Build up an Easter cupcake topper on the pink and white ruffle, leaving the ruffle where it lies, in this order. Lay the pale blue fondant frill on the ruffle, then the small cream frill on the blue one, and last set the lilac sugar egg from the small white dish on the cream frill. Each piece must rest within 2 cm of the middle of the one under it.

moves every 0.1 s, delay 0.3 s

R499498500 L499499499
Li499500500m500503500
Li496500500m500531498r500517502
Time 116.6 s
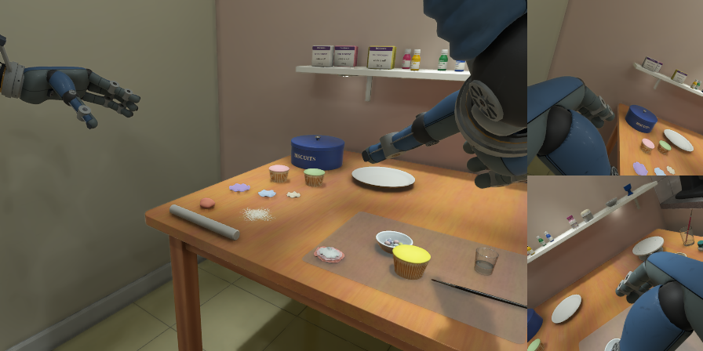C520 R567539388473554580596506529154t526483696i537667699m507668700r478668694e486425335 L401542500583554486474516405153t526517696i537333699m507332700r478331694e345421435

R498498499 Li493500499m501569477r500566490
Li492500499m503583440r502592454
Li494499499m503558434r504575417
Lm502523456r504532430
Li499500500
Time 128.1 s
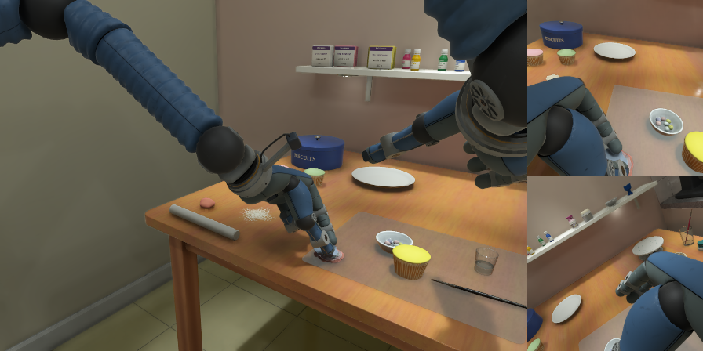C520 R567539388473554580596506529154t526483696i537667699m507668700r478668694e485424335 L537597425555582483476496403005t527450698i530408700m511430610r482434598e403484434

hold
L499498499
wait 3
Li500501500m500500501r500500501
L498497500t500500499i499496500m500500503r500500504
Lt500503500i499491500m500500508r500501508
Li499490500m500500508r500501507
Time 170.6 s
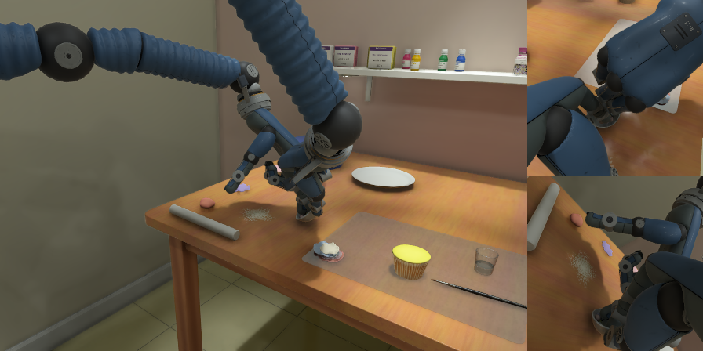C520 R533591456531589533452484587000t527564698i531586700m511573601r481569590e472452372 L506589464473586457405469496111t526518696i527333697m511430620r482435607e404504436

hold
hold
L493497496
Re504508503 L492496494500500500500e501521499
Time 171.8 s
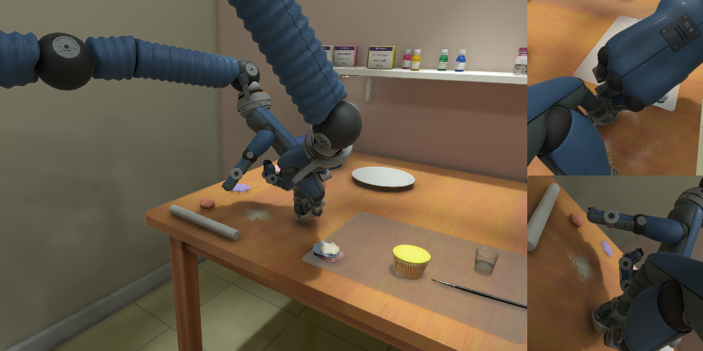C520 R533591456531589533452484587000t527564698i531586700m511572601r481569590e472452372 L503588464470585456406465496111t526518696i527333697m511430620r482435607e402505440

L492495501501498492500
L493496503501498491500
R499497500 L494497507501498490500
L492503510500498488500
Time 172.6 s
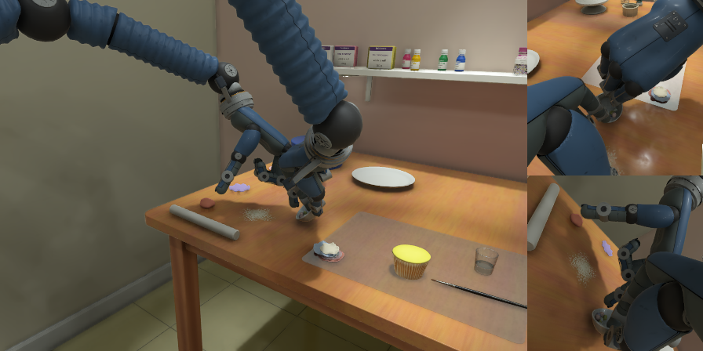C520 R533591456531589533452484587000t527564698i531586700m511572601r481569590e472452372 L499589468488590457402483493111t526518696i527333697m511430620r482435607e384484454

R499498499 L496504505500499494500
hold
hold
hold
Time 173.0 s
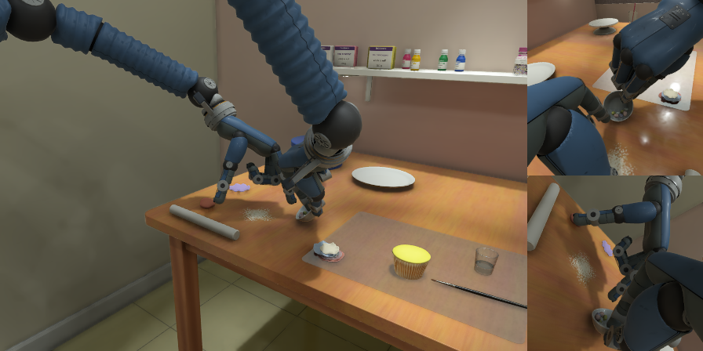C520 R533591456531589533452484587000t527564698i531586700m511572601r481569590e472452372 L498592473502591458400498490111t526518696i527333697m511430620r482435607e374485463

hold
hold
hold
hold
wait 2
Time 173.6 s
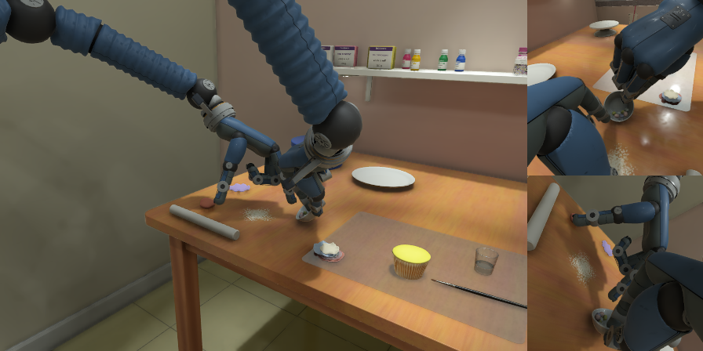C520 R533591456531589533452484587000t527564698i531586700m511572601r481569590e472452372 L498592472502591458400498490111t526518696i527333697m511430620r482435607e374486463

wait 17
R494499496501501499500 L492498496
R490499493502503498500 L486498493
R486500491503504498500e497498501 L482498492
R486499491503505497500e500497499 L482497492
R487500491502504498500e502497497
R487501492501504498500e502499498 L494499497
R491500494501502499500
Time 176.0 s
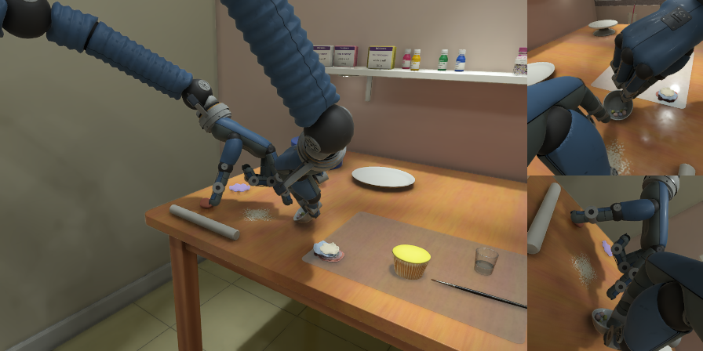C520 R530591454534587535455483588000t527564698i531586700m511572601r481569590e469449372 L494592470502591458401498490111t526518696i527333697m511430620r482435607e369481465

hold
hold
hold
hold
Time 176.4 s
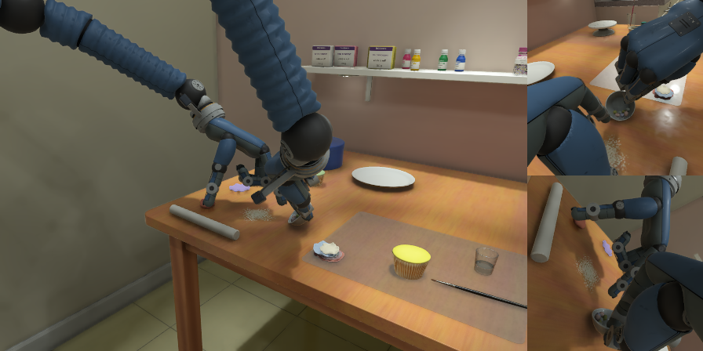C520 R527592451539585535459482590000t527564698i531586700m511572601r481569590e468447371 L492592470502591458400498490111t526518696i527333697m511430620r482435607e368481465

L499498499
hold
hold
Rt503516494
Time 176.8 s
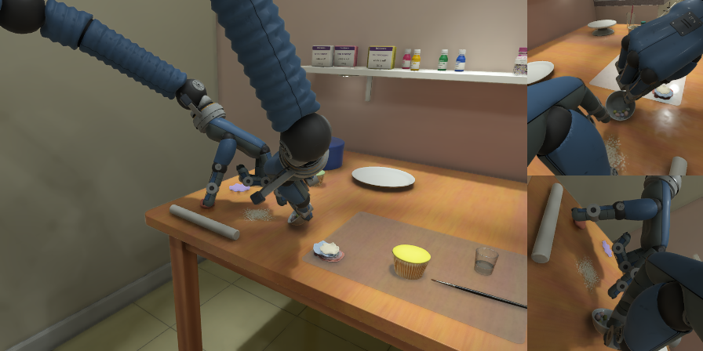C520 R526592451538586535459482589000t527564698i531586700m511572601r481569590e469447370 L492592469502591458400498490111t526518696i527333697m511430620r482435607e368481465

hold
hold
hold
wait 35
L506499491
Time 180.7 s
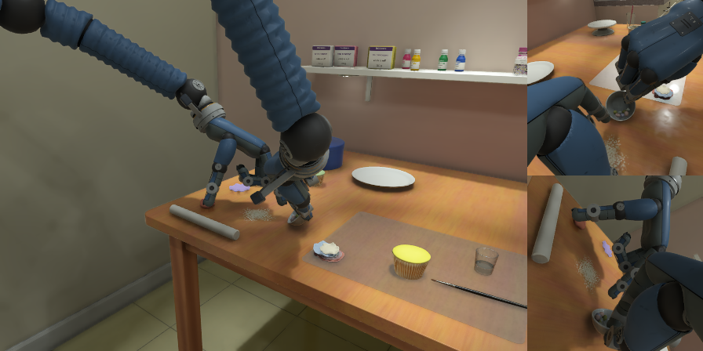C520 R526592451538586535459482589000t527564697i531586700m511572601r481569590e469447370 L492592469502591458400498490111t526518696i527333697m511430620r482435607e368481465

L514500482
L519502475
L519503476
L514504482
L509505488
L503506494
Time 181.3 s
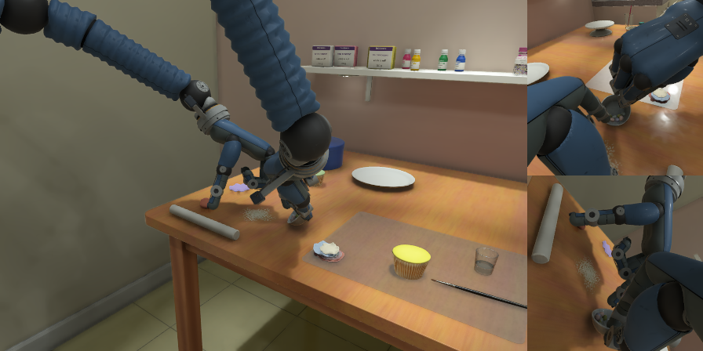C520 R526592451538586535459482589000t527564697i531586700m511572601r481569590e468447370 L497593463502590457400497491111t526518696i527333697m511430620r482435607e373481462

L500506497
L499504499500499500500
L499500499
L499494499500500504500
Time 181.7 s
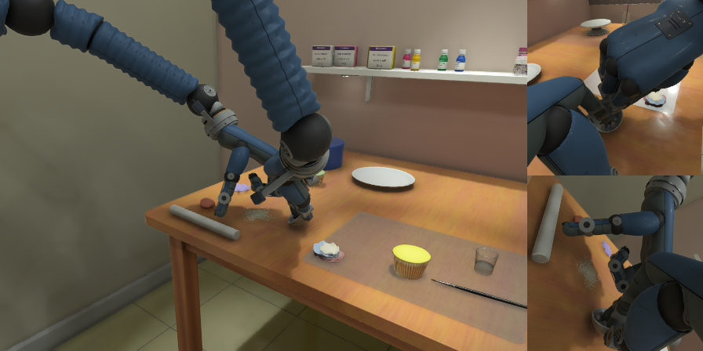C520 R526592451538586535459482589000t527564697i531586700m511572601r481569590e469447370 L500596459501591458400497491111t526518696i527333697m511430620r482435607e376483461

L500490499501501509500
L501487500501501512500
L502487500502501513500
L501487500502501513500
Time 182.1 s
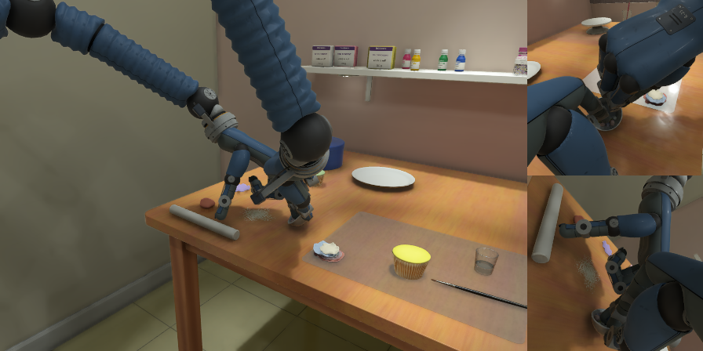C520 R526592451538586535459482589000t527564697i531586700m511572601r481569590e469447370 L500596459499590457401495490111t526518696i527333697m511430620r482435607e379482458

L501487499502501513500
L499489499502501511500
L498490499502501508500
L496492500501501506500
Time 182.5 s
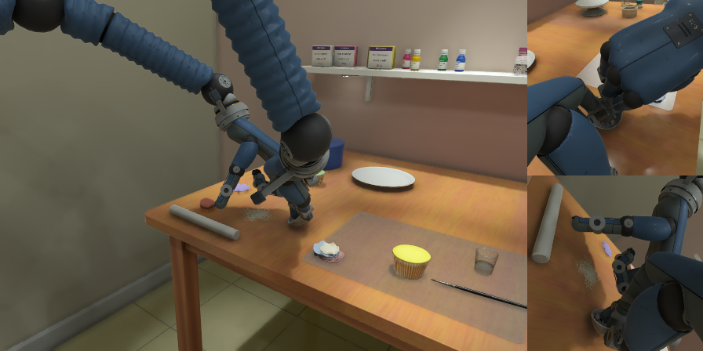C520 R527592451538586535459482589000t527564697i531586700m511572601r481569590e468447370 L500592460484590459403479491111t526518696i527333697m511430620r482435607e389481449

R498498500 L496493500501501505500
L496495500
hold
L497498499500500501500
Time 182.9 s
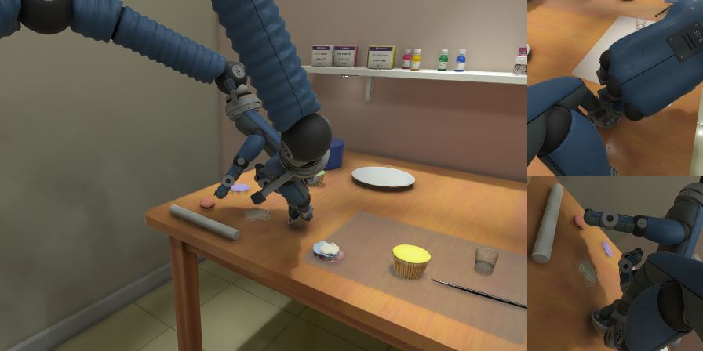C520 R527592451538586535459482589000t527564697i531586700m511572601r481569590e468447370 L500589460474588460405468492111t526518696i527333697m511430620r482435607e394482444

hold
hold
hold
hold
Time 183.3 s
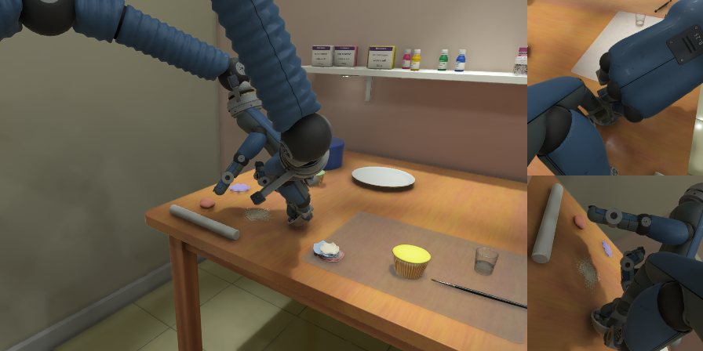C520 R526592451538586535459482589000t527564697i531586700m511572601r481569590e468447370 L499588460472587461406466492111t526518696i527333697m511430620r482435607e395483443

hold
Rt504515495
Li500501500
hold
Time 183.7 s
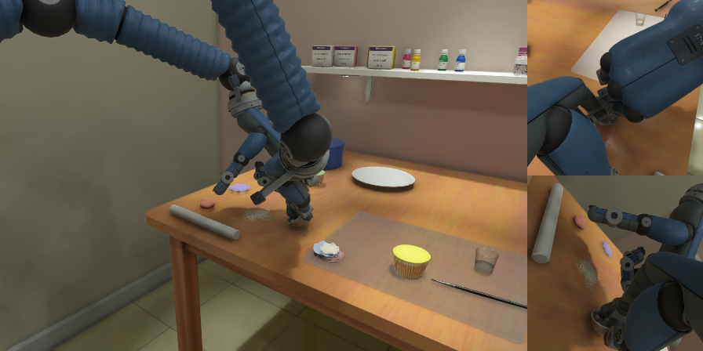C520 R526592451538586535459482589000t527564697i531586700m511572601r481569590e468447370 L499588460472587461406466492111t526518696i527333697m511430620r482435607e395483443

hold
hold
hold
hold
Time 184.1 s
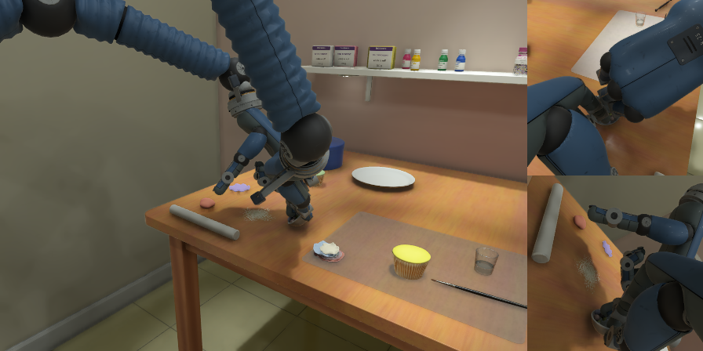C520 R526592451538586535459482589000t527564697i531586700m511572601r481569590e468447370 L499588460472587461406466492110t526518696i527334697m511430620r482435607e395483443

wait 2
Li500502500
Li500504501
Li500505501
Li500507502
Li500507502
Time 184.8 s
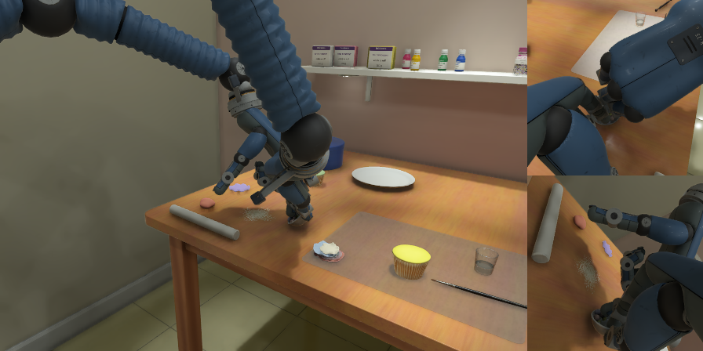C520 R526592451538586535459482589000t527564697i531586700m511572601r481569590e468447370 L499588460472587461406466492109t526518696i527335697m511430620r482435607e395483443

hold
Li500495499
Li499490498
Li500491498
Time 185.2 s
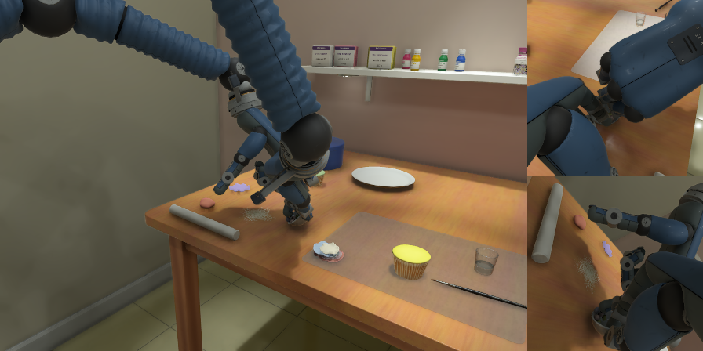C520 R527592451538586535459482589000t527564697i531586700m511572601r481569590e468447370 L499588460472587461406466492105t526518696i527343700m511430620r482435607e395483443

L497497498500500501500
L496495498500500503500
L495494498501500504500
L493494499501501504500
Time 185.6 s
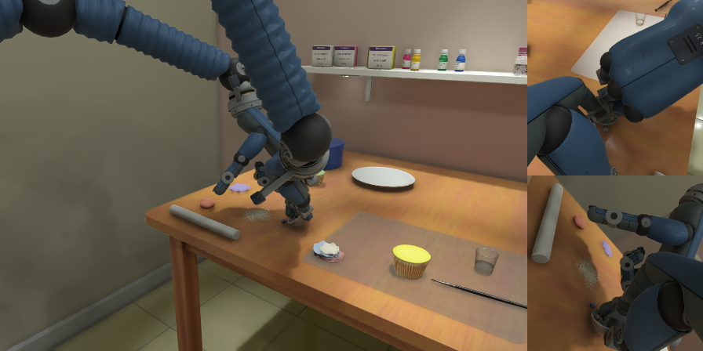C520 R526592451538586535459482589000t527564697i531586700m511572601r481569590e468447370 L499588460471587461406466492110t526518696i527333698m511430620r482435607e395483443

L491496498
L489498499
L489498501499500497500
L491496503499499493500
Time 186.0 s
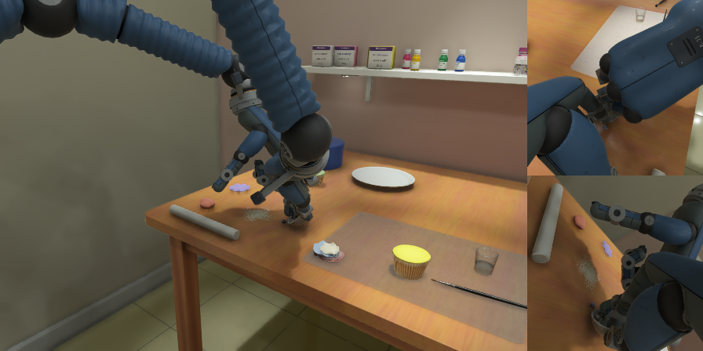C520 R527592451538586535459482589000t527564697i531586700m511572601r481569590e468447370 L498587460467586461408461492110t526518696i527333698m511430620r482435607e397483442

L492496507499499489500
L491499509499499488500
L490504513498499486500
L488509516498498483500
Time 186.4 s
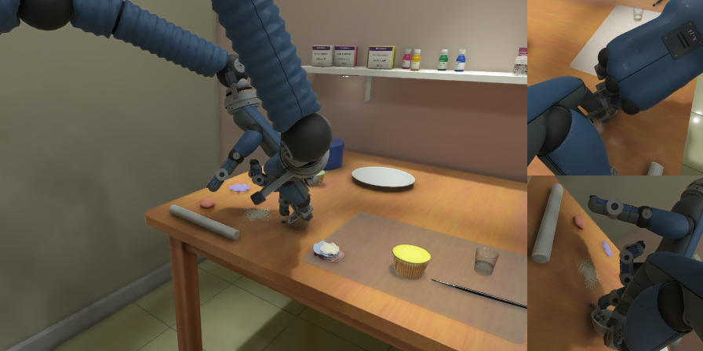C520 R526592451538586535459482589000t527564697i531586700m511572601r481569590e469447370 L495587460471587461406466492110t526518696i527333698m511430620r482435607e391477446

L488511518498498482500
L489511517498498483500
L493508512498499488500
L496504506
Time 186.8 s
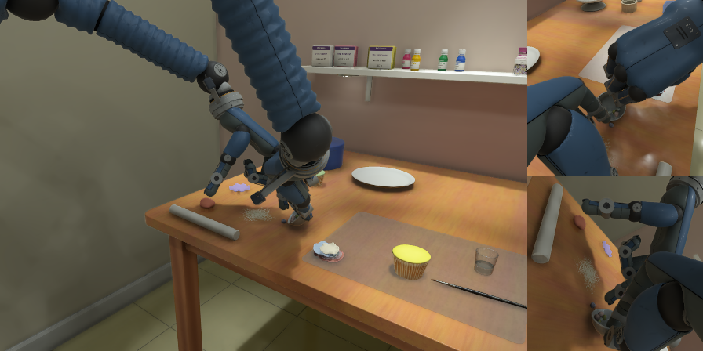C520 R527592451538586535459482589000t527564697i531586700m511572601r481569590e469447370 L493589465489591459402484491110t526518696i527333698m511430620r482435607e376476458

R500498499
hold
hold
hold
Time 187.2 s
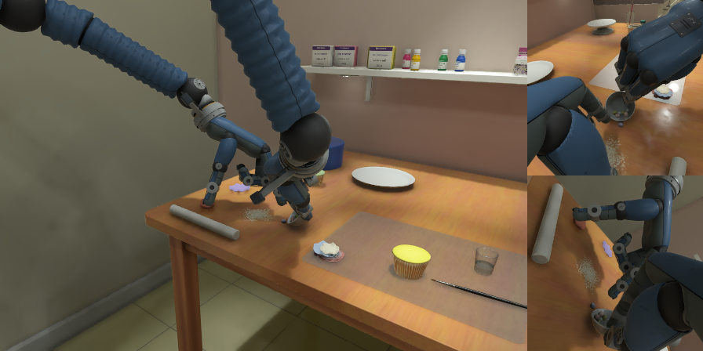C520 R526592451538586535459482589000t527564697i531586700m511572601r481569590e469447370 L492592469502591458400497491110t526518696i527333698m511430620r482435607e369481465

hold
hold
hold
L499498499
hold
